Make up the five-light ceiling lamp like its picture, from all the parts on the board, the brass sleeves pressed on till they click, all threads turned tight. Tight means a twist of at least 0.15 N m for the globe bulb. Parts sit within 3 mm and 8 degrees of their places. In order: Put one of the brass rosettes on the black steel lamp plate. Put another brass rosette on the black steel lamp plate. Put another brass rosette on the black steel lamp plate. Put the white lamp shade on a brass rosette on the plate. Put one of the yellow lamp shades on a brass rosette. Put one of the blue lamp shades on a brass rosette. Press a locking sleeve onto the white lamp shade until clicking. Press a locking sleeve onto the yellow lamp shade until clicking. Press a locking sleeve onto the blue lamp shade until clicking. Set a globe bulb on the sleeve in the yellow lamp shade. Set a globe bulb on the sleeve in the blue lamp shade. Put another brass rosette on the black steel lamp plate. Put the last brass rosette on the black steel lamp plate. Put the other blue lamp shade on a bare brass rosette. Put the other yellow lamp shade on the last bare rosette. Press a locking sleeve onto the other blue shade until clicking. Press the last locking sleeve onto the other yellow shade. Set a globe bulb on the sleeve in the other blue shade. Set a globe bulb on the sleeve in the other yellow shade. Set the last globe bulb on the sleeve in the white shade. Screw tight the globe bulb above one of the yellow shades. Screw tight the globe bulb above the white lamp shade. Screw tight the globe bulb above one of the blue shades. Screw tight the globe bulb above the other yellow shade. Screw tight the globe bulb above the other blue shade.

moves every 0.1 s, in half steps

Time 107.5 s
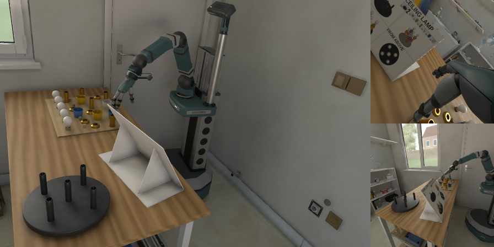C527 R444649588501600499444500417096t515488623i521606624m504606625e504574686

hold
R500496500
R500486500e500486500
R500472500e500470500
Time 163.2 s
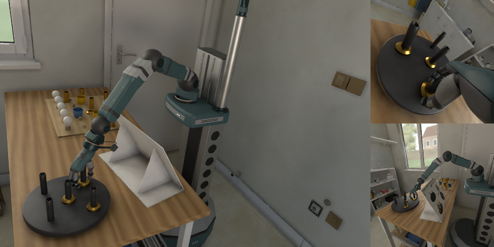C527 R426687473504600505442506419040t514516624i521571625m504571625e478577552

hold
Rt501514498i499493499m500495499
Rt500505500i500498500m500498500
Rt500499500i500501500m500501500
Rt500497500i500503500m500503500
Rt500495500i500505500m500505500
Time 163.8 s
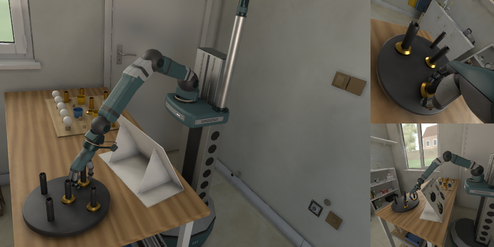C527 R426687473504600505442506419044t514513625i521573626m504572626e478577552

Rt501486499i500519499m500519499
Rt501490500i500517500m500516500
Rt501495499i500515499
Rt500501500i500503500m500505500
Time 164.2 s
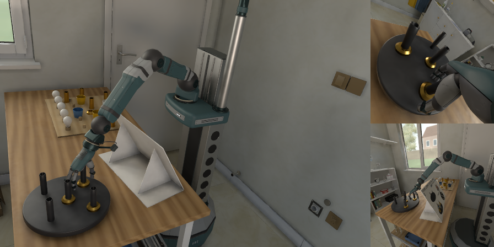C527 R426687473504600505442506419072t515503624i521591625m504588625e478577552

Rt500501500i500499500
Rm500503500
Ri500498500
R500498500
R500488500
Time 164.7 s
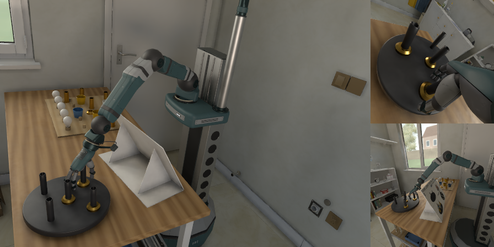C527 R426687473504600505442506419071t515504624i521589625m504591625e478577552

R500472500m500500501
R500450500m500499500
R500432500m500498500
R500422500
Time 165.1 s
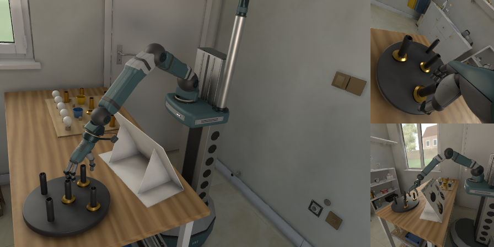C527 R426675473504600505442506419071t515504624i521589625m504590625e480571554

R498422504
R493428522502502500500
R486438545502506500500
R478452575500512500500
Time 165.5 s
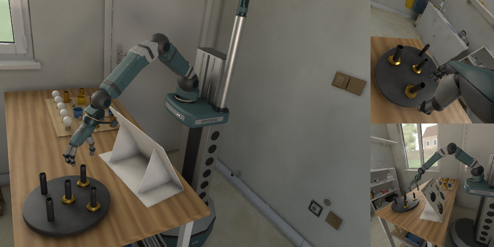C527 R424661480504600505439506421071t515504624i521589625m504589625e482561560

R473466599500516500500
R474476615500518500500
R474482623500518500500
R475488629500520500500
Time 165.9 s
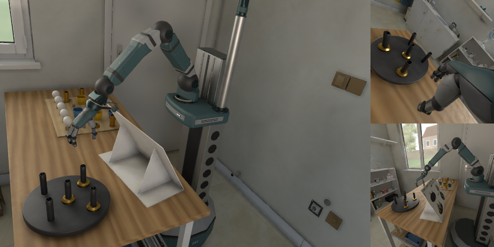C527 R419656504504600503429505430071t515504624i521589625m504589625e484550573

R475490633500520500500
R477492637500522500500
R479494637500524500500
R481498637500524500500
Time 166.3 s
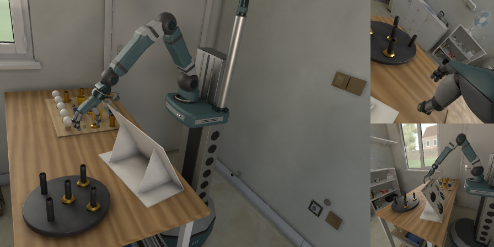C527 R415654532504600502418504443071t515504624i521589625m504589625e487541587

R481498637502524502500
R481500639502526502500
R483502639500528500500
R485504641500530500500
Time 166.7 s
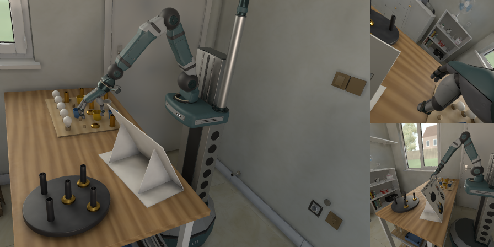C527 R412654560503600501408503460071t515504624i521589625m504589625e490537598

R485504641502530500500
R485506641502530500500
R485506643502532502500
R487508644502534502500
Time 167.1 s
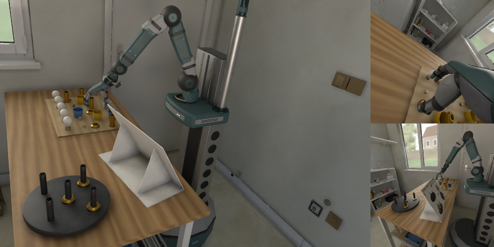C527 R409655588503600500402502482071t515504624i521589625m504589625e491535607

R489510644502534502500
R489512644502532502500
R489514644502532502500
R491516644502532502500
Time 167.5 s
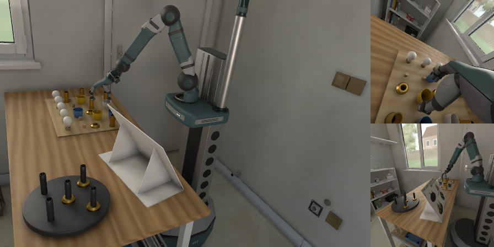C527 R406658617501600499400501506071t515504624i521589625m504589625e489535615

R491518644502532500500
R491520642502532502500
R491522640502530502500
R491524634502528502500
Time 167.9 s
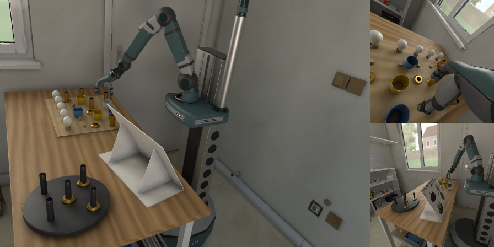C527 R404662644500600499404501529071t515504624i521589625m504589625e484538624

R492528624502524500500
R492530610502520500500
R493532596502518502500
R494528570502512502500
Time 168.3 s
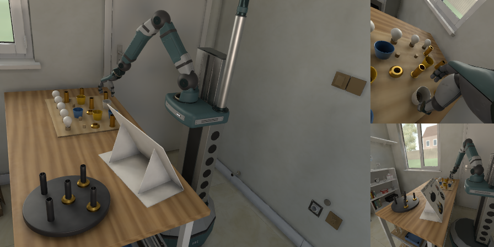C527 R402668665500600499409500542071t515504624i521589625m504589625e478544634

R496522542502506500500
R499512522
hold
hold
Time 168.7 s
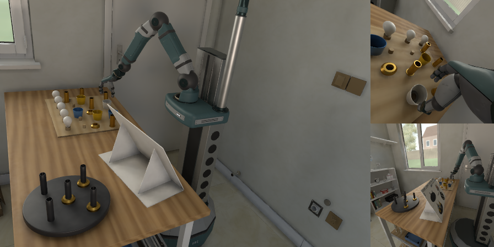C527 R401670669500600500410500544071t515504624i521589625m504589625e476547637

hold
R500510500
R500522498
R498536496
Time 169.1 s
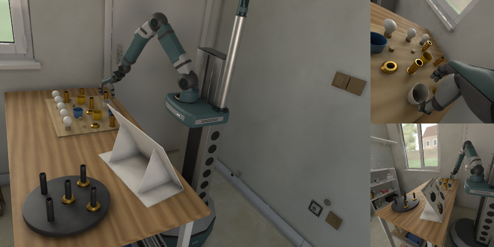C527 R401674669500600500410500544071t515504624i521589625m504589625e474548638

R498548496
R500552498
R500546500
R500534500
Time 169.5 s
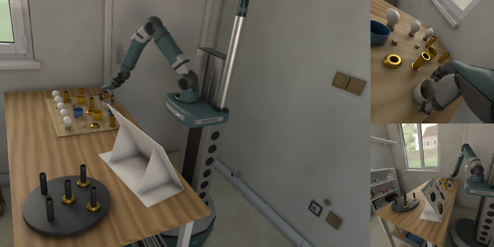C527 R401684668500600500410500543071t515504624i521589625m504589625e468554640

R500524498
R500512498
hold
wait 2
Rt500505500i500494500m500495500
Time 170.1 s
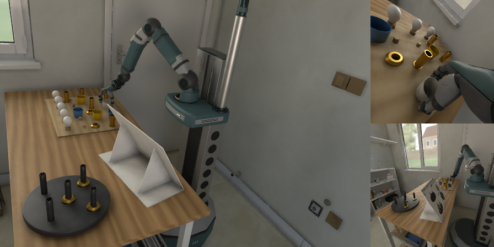C527 R401686668500600500410500543071t515504624i521589625m504589625e466556641

hold
Rt500505500i500494500m500495500
Rt500505500i500494500m500495500
Rt500505500i500495500m500495500
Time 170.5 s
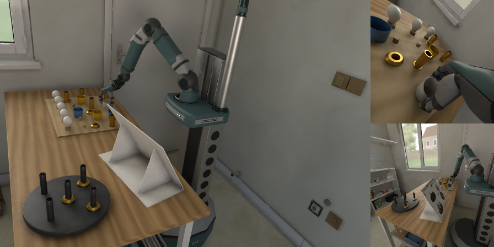C527 R401686668500600500410500543059t515509624i521582625m504583626e466556641

Rt500505500i500495500m500495500
Rt500504500i500495500m500495500
Rt500504500i500495500m500495500
Rt500499500i500501500m500495500
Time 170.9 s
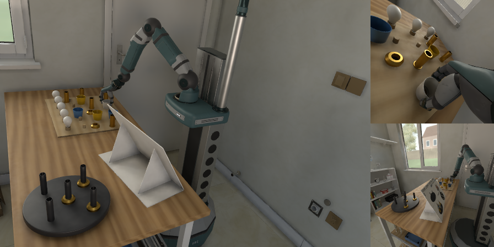C527 R401686668500600500410500543049t515513624i521577625m504577626e466556641

Rt500501500i500499500m500499500
Rt501507499i500496499m500499499
Rt501515499i499492499m500497499
Rt501518498i499490499m500495499
Rt501516498m500495499
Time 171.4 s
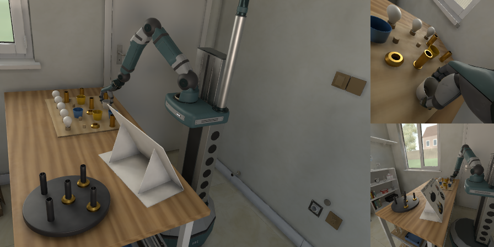C527 R401686668500600500410500543047t515515624i521577625m504577625e466556641

R500492500t501516497i500488498m500493498
R500480500
R501464488500498500500t500516498
R502446468500494500500
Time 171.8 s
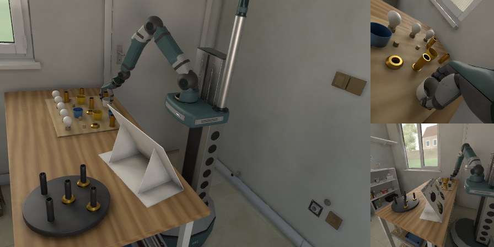C527 R401681666500600500409500542047t515514624i521576625m504576625e469553640

R503438442500488500500
R506442418500484500500
R505452398500480500500
R506460384500476498500
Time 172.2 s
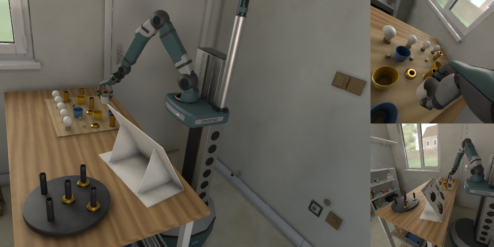C527 R403669649499600500405499530047t514514624i521576625m504576625e477544630

R506464374500474498500
R507468370498472500500
R507472366498470500500
R507476364498470500500
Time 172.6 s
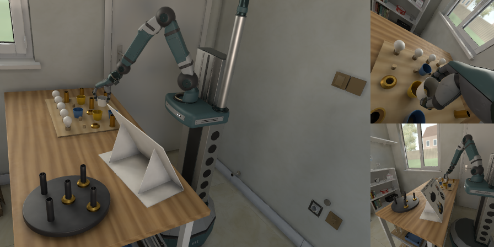C527 R405662622500600501400500510047t514514624i521576625m504576625e484538619

R507480364498468500500
R505482362498468500500
R507482360498468500500
R509484360498468500500
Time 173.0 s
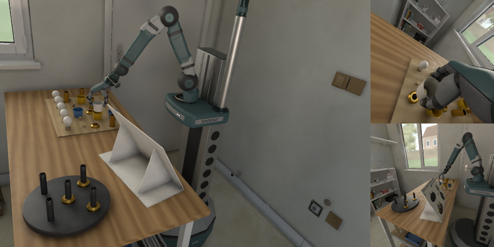C527 R407658595499600501401500486047t514514624i521576625m504576625e488536610

R509484360498468500500
R509486360498468500500
R509488360498470500500
R509488358498470500500
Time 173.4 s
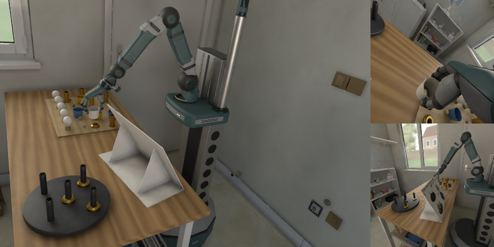C527 R409655567499600500407500464047t514514624i521576625m504576625e489536602

R511488358498472500500
R513490358498472498500
R513490360498474500500
R513492360498474500500
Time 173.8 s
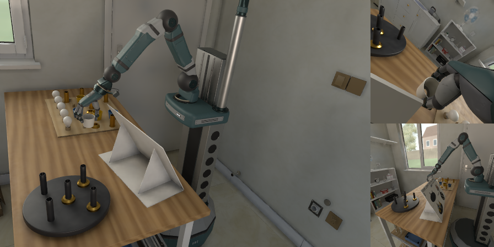C527 R411653539500600500416500446047t514514624i521576625m504576625e488539593

R513492360498476500500
R513492362498478500500
R513492362498478500500
R513494362498478500500
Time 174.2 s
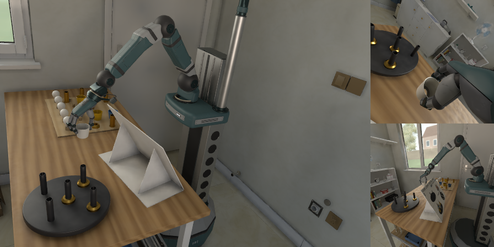C527 R414651511500600500426500433047t514514624i521576625m504576625e485544582

R513494362498480500500t502517497m500494499
R515494365498482500500
R515494367498482500500
R515496367498484500500
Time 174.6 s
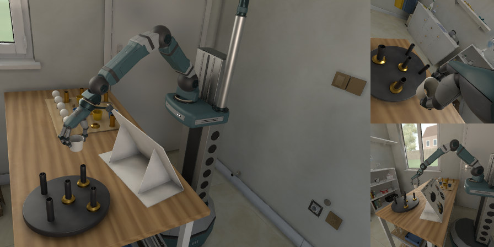C527 R416650483500600501435501424047t515514624i521576625m504576625e483554568

R515496373498486500500
R514498381498486502500
R514500389498488502500
R513502399498490500500
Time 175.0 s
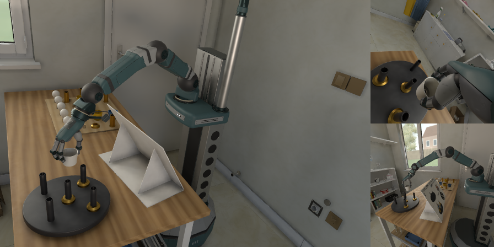C527 R419649462500600501442501418047t515514624i521576625m504576625e481568555

R510506420498492500500
R507510448
R503508472498498502500
hold
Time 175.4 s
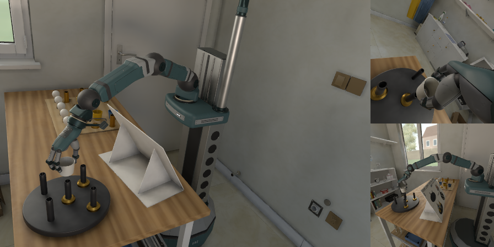C527 R421651449500600500446500416047t515514624i521576625m504576625e480580548

hold
hold
R502512500
R504526500500500500500
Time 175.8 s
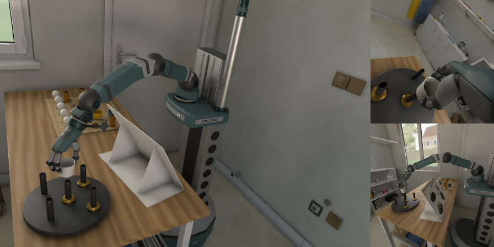C527 R421652449500600500446500416047t515514624i521576625m504576625e480580548

R506536500
R504538500
R502534500
R500534500
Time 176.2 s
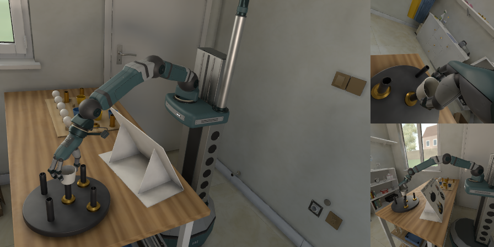C527 R422660449500600500446500416047t515514624i521576625m504576625e480582547

R500546500
R500560500
R500564500
R500560500
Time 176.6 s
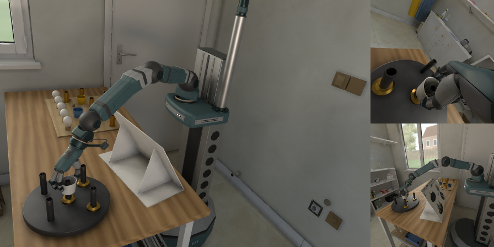C527 R422673449500600500446500416047t515514624i521576625m504576625e479588546

R500544500
R500528500
R500512500
hold
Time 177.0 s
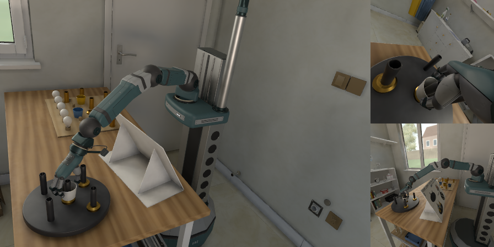C527 R421678449500600500446500416046t515514624i521576625m504576625e478592545

hold
Rt500513499i499492499m501496500
Rt500504500i500497500m500499500
Rt500499500i500501500m500501500
Rt500497500i500503500m500503500
Rt500495500i500505500m500505500
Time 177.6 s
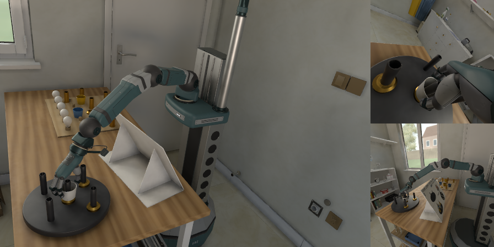C527 R421678449500600500446500416051t515512624i521577625m504578626e478592545

Rt501489500i500513500m500512500
Rt501492500i500511500
Rt500496500i500507500
hold
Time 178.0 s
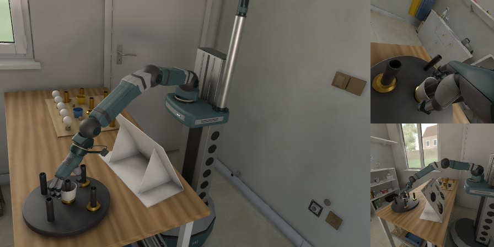C527 R422678449500600500446500416071t515504624i521589625m504589626e478592545

hold
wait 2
R500496500
R500486500
R500472500
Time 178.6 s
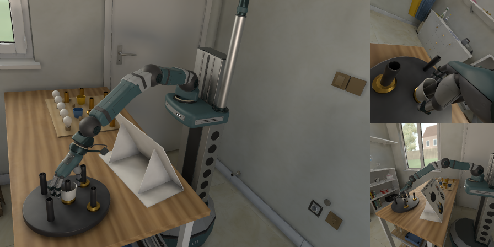C527 R421676449500600500446500416071t515504624i521590625m504590626e478591545

R500450502
R498434506
R488434529500504500500
R477448557500508500500
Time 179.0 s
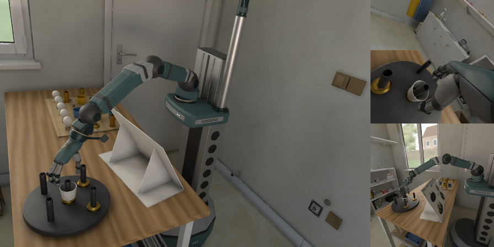C527 R420663453500600499444499417071t515504624i521590625m504590626e479583548

R466468582500512500500
R461484600500514500500
R458494616502516500500
R458500624502518498500
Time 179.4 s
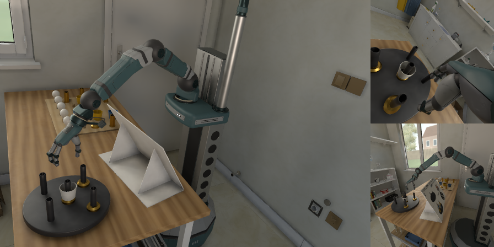C527 R412660475499600499436499423071t515504624i521590625m504590626e478568558

R457502628502518498500
R457504630502520500500
R457506632500520500500
R457506632502522500500
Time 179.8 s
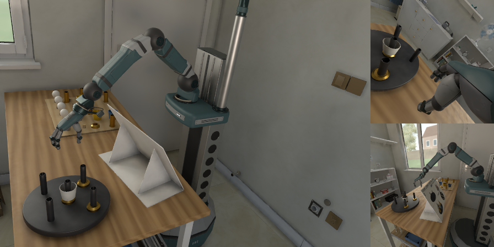C527 R403661502499600499425499434071t515504624i521590625m504590626e476558570

R459506632502522498500
R459508632502522500500
R461508632502522500500
R461508634502524500500
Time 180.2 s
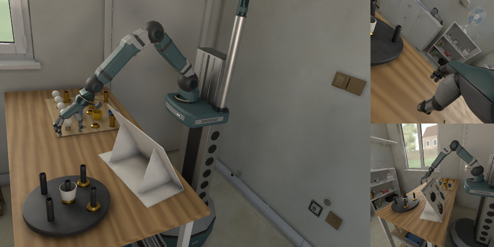C527 R395663530500600499415499447071t515504624i521590625m504590626e474552582

R461508634500526500500
R463510636500526500500
R463508636502526500500
R465508636502526498500
